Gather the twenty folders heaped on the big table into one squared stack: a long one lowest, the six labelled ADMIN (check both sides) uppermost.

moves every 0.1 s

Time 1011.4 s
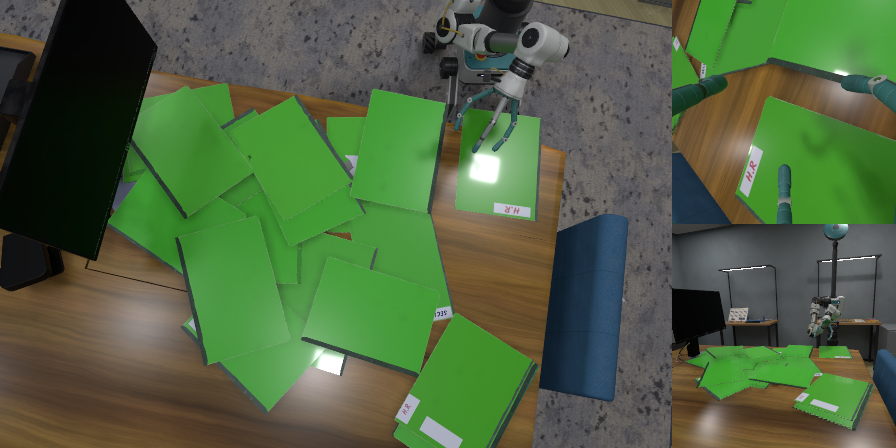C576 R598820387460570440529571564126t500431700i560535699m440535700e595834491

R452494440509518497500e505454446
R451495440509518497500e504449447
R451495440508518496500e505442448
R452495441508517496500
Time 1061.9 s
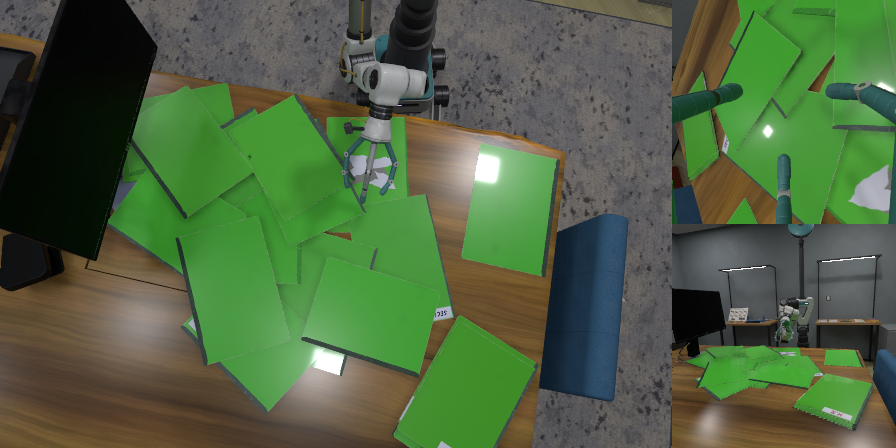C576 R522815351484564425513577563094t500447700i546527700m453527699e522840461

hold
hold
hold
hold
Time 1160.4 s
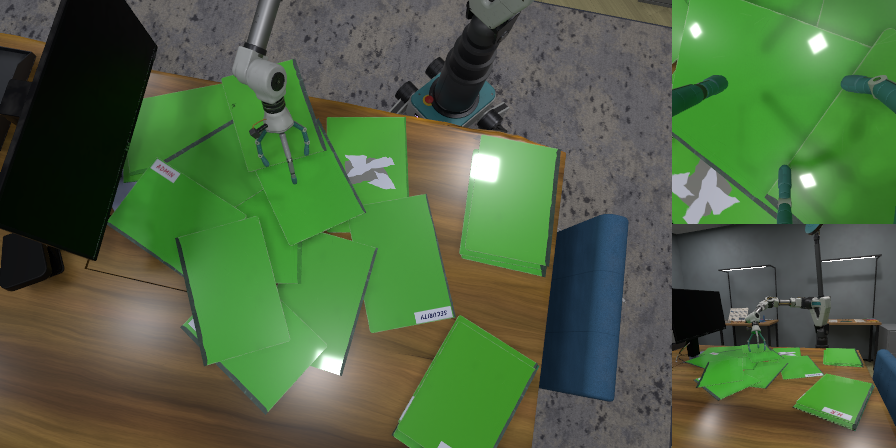C576 R469842381512588454473548584126t500431700i560535699m440536700e485750495

R488477531495504496500
R479484549491502495500e489504562
R472494564487500495500
R467503573484499495500
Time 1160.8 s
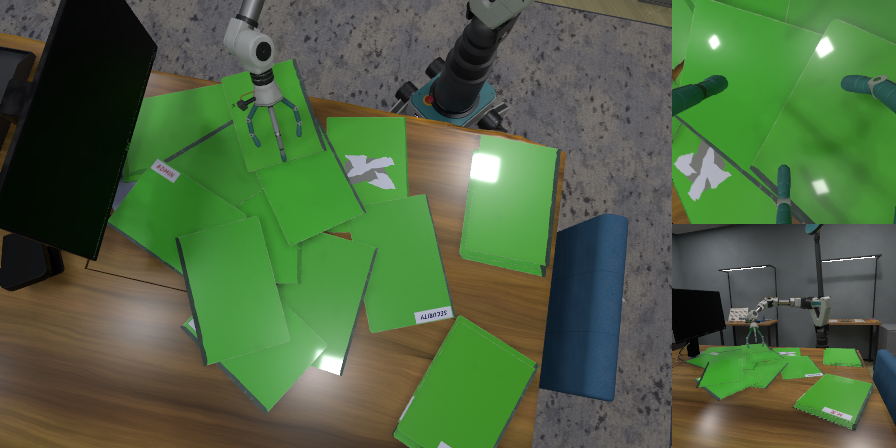C576 R462837397516582445478558579126t500431700i560535699m440535700e482750514

R466506577483499495500
R466506577482499495500
R466506577483498495500e514535569
R466507576483498495500e515531556
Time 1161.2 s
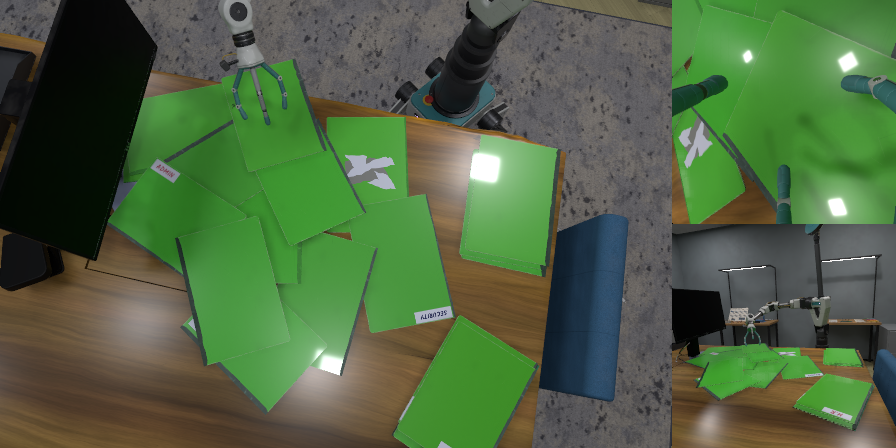C576 R450838422521568430481573565126t500431700i560535699m440535700e484763542

R465507575483498495500e516527545
R466507574483499495500e514526534
R468506570484499496500e512523523
R474505558486499497500i500499500e507520511
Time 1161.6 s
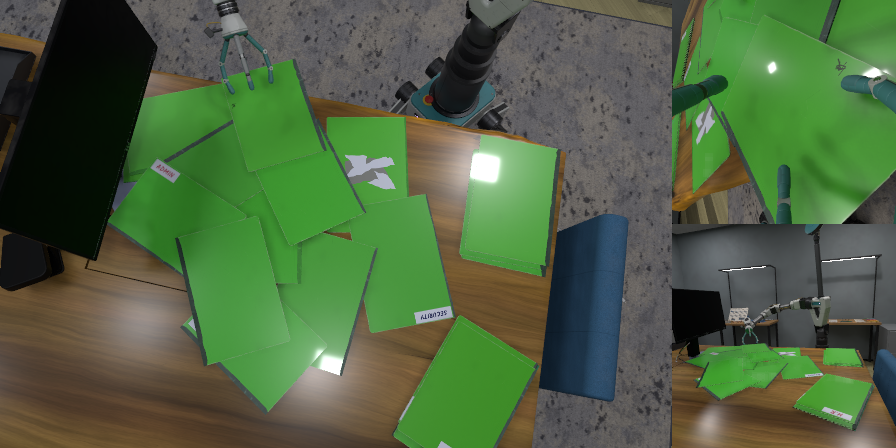C576 R438839446526552419485585550126t500431700i560535699m440535700e489772555

R481504544489499498500
R489503525
R496501512
hold
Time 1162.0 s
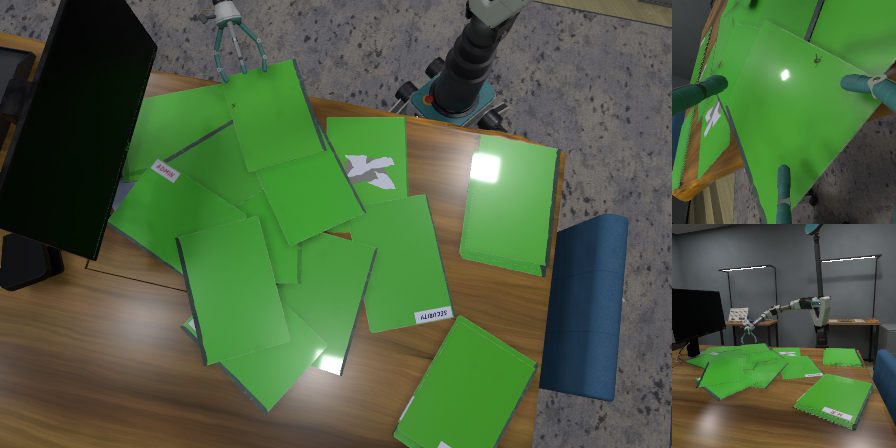C576 R434839454527545415486589543126t500431700i560534699m440535700e490775557

hold
hold
hold
B492495500
B479486500
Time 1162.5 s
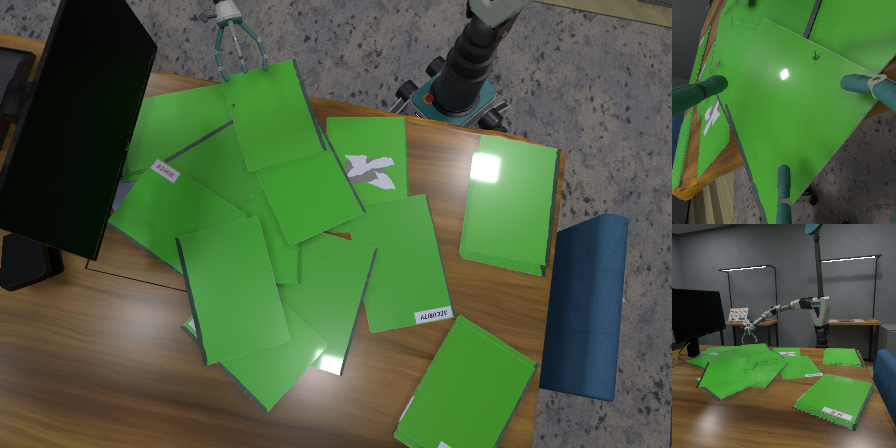C576 R435840456528546416486589544126t500431700i560534699m440535700e490776558

B468478500
R500500505 B465475500
B469478500
B480487500
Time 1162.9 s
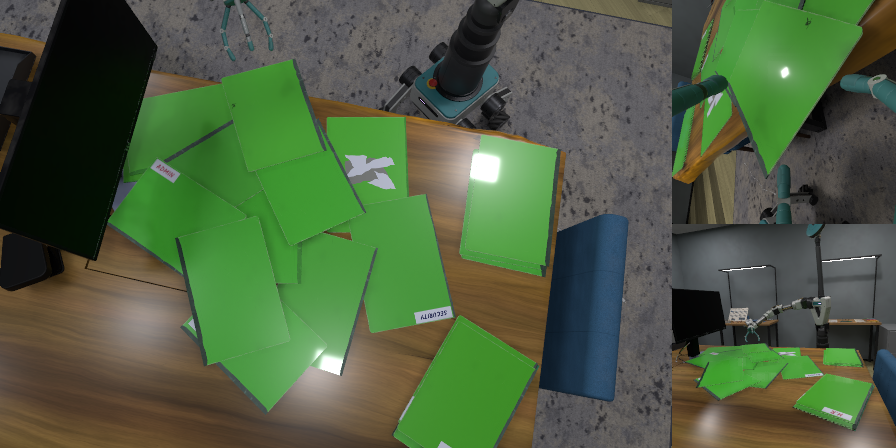C576 R439840475527545415486589543126t500431700i560534699m440535700e495776575

R503499496500500500500
hold
hold
hold
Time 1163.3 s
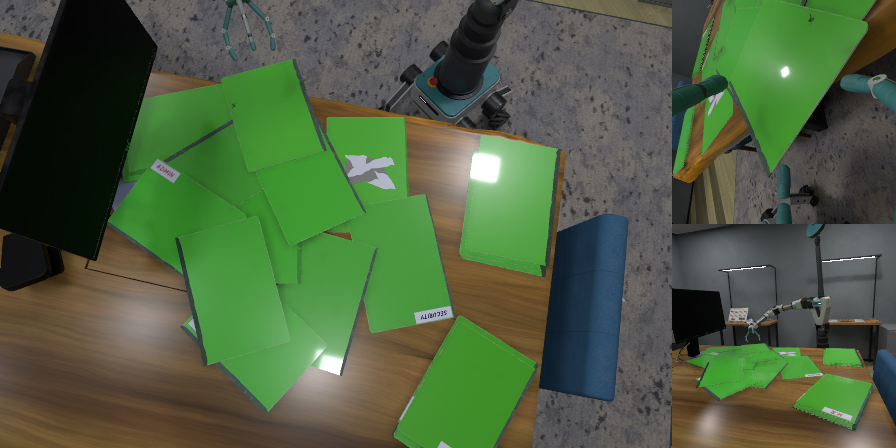C576 R440839473527545415486589543126t500431700i560534699m440535700e496775577

hold
hold
hold
hold
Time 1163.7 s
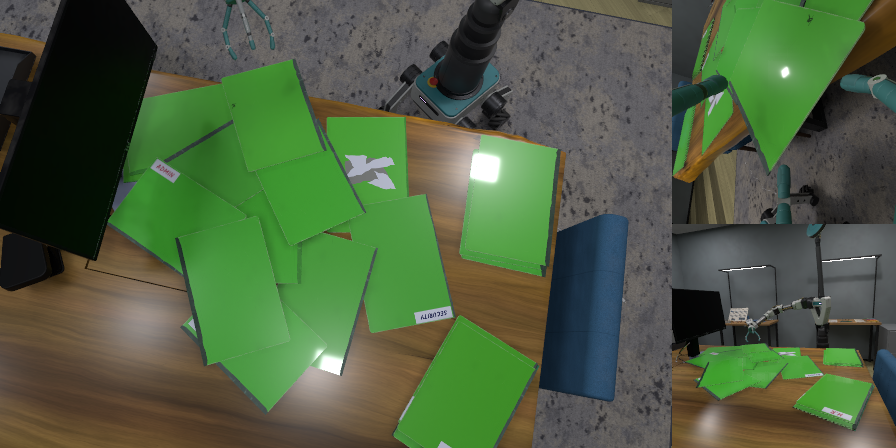C576 R440839474527545415486589543126t500431700i560534699m440535700e496776577

hold
hold
R502512500496500499500t500505500i495497500m504498500
R501524499492500498500t500510500i490495500m509495500
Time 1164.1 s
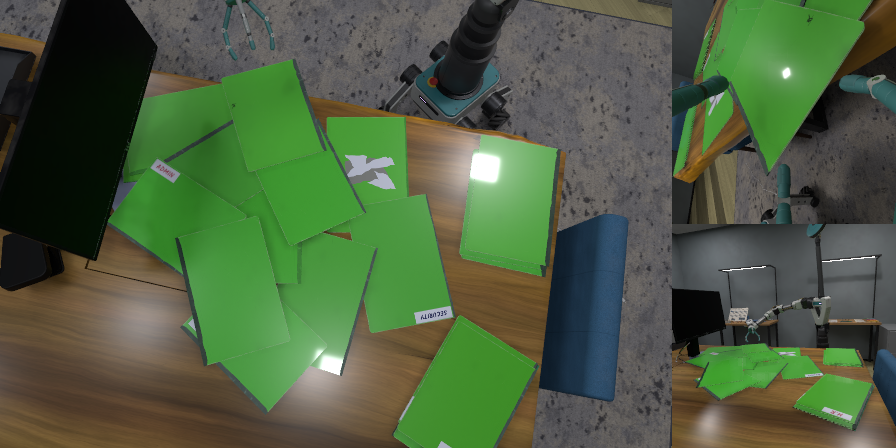C576 R440841474528543414486590541120t500434700i558533699m442534700e495776576

R501536498489500497500t500512500i489494500m510494500
R501537496488500496500t500512500i489494500m510494500
R504531491490500497500t500512500i489494500m510494500
R506521485493500498500t500512500i489494500m510494500
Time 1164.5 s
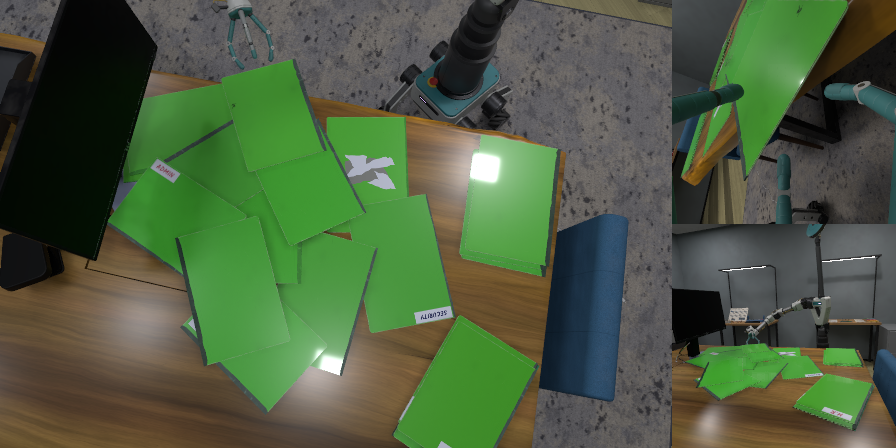C576 R440852472530531410490595529089t500450700i543525699m455526700e496789568

R508511480t500512500i490494500m510494500
R509504478t500501500i500499500m504498500
R509500477t500509499i488493499m512493499
R509499478t500503500i498499500m502499500
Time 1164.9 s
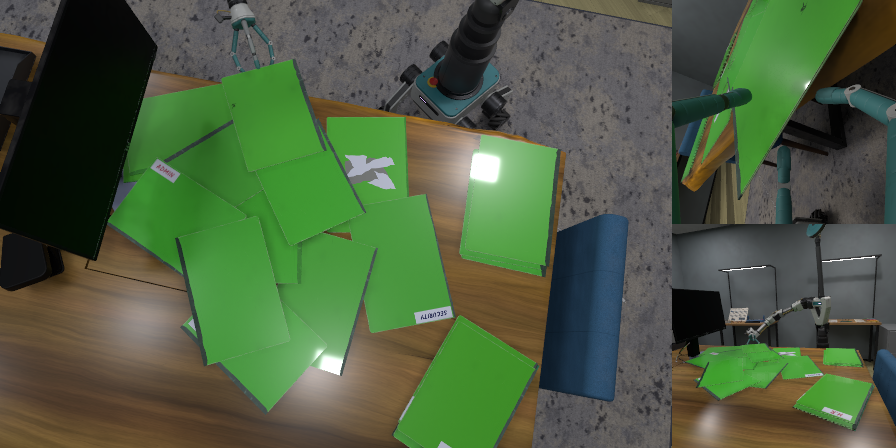C576 R442853464530529409491596528066t500460699i534519699m466520699e496792564

R508496481t500504500i496498500m503498500
R507494486
R505491492
R503490496m501500500
